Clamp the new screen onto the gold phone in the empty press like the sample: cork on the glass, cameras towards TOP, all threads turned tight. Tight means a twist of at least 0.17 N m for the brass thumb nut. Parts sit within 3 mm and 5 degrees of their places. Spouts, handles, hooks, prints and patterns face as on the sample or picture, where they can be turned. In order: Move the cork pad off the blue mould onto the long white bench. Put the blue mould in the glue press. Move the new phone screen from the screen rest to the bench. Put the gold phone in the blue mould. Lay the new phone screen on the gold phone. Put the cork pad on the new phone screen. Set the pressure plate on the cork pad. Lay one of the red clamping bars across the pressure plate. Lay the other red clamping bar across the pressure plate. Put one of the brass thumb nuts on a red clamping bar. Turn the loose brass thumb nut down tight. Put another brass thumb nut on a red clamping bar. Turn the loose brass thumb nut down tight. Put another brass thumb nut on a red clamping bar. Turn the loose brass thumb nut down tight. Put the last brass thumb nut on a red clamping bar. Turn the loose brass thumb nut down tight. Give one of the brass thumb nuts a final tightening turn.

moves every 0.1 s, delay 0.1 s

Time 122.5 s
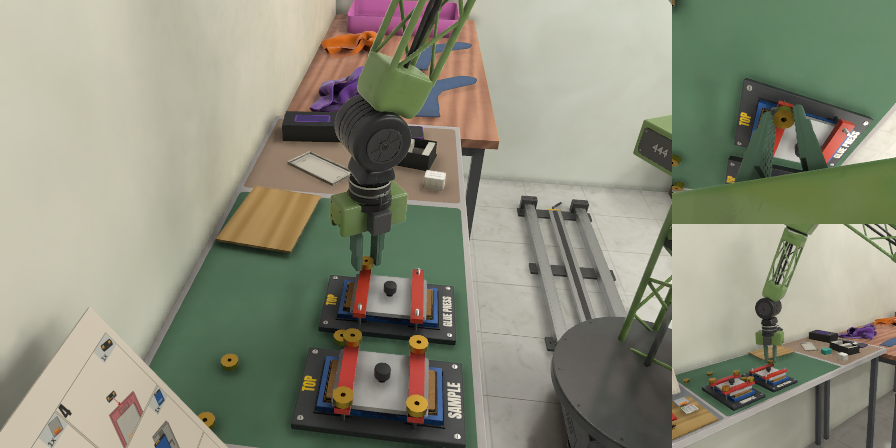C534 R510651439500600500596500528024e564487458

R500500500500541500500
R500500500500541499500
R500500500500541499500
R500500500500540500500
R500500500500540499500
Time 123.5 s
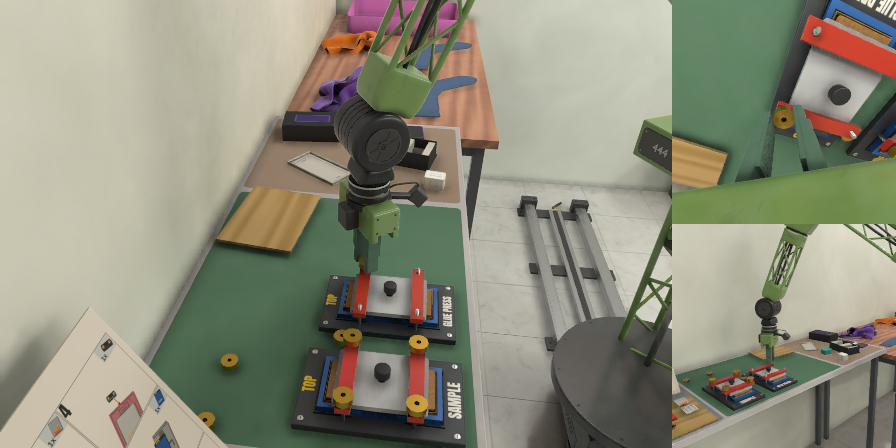C534 R510652439500600500530500404024e564488458

R500500500500540500500
R500500500500541500500
R500500500500541500500
R500500500500541500500
R500500500500541500500
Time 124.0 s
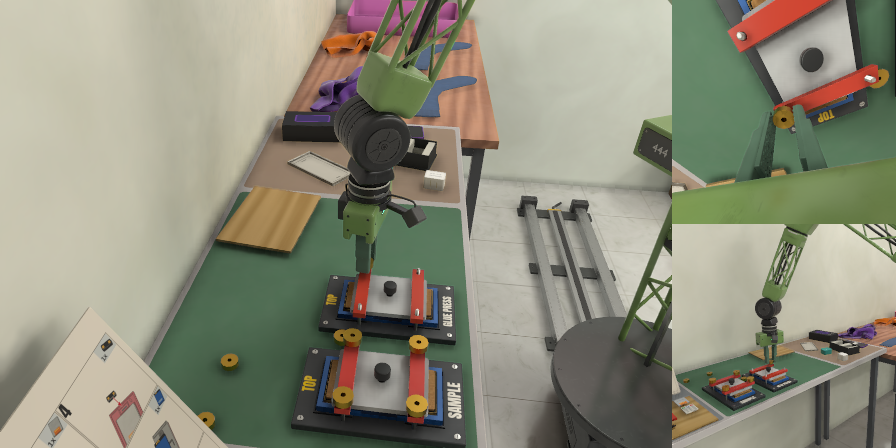C534 R510652439500600500455500411024e564488459

R500500500500540500500
R500500500500540500500
R500500500500541500500
R500500500500541500500
R500499499500541500500
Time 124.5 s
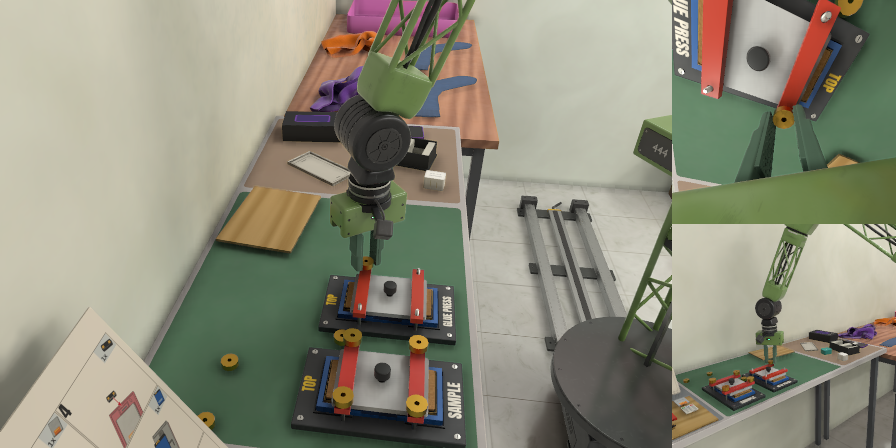C534 R510652439500600500405500468024e564487459

R500499499500541500500
R500499500500540500500
R500499500500540500500
R500499500500541500500
R500499499500541500500
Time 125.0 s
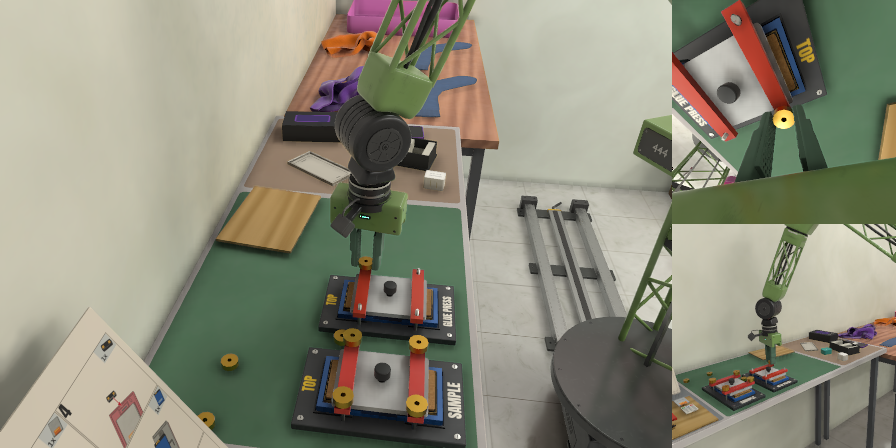C534 R510652439500600500410500543024e564487458

R500499499500541500500
R500499499500536500510
R500499500500520500509
R500500500500506500500
hold
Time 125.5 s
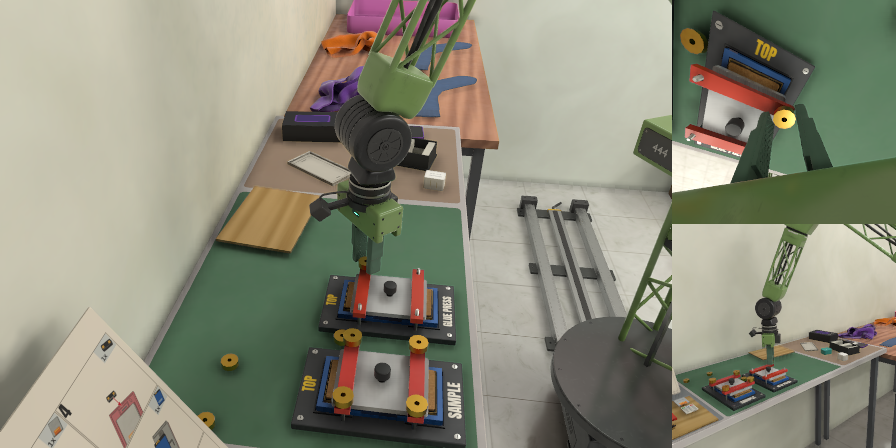C534 R510651439500600500447500585033e564487458

R500500500500495499500
R500499500500480500500
R500500500500466500500
R500500500500460500500
R500500500500460500500
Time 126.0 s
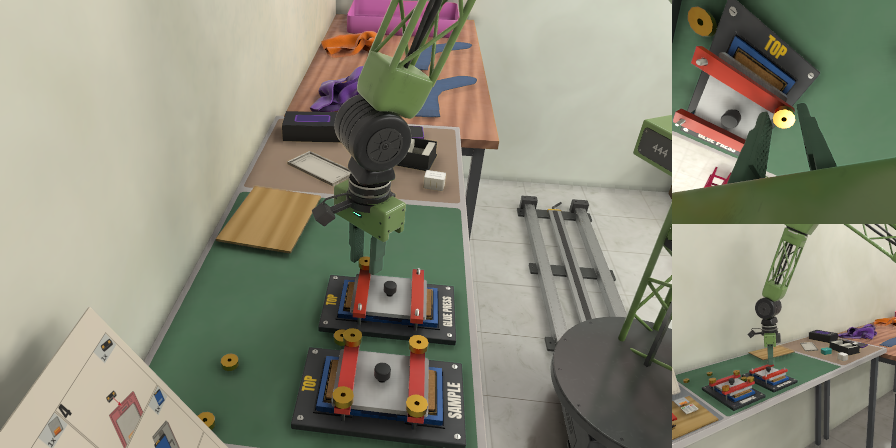C534 R510651439500600500426500567033e564487458

R500500500500460500500
R500500500500460500500
R500501500500460500500
R500500500500460500500
R500500500500460500500
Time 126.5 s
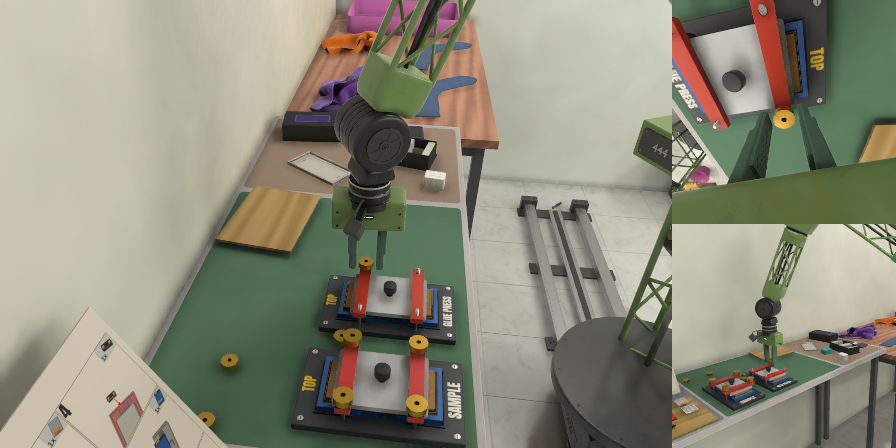C534 R510652439500600500401500490033e564487458

R500500500500460500500
R500500500500460500500
R500500500500460499500
R500500500500460499500
R500500500500460500500
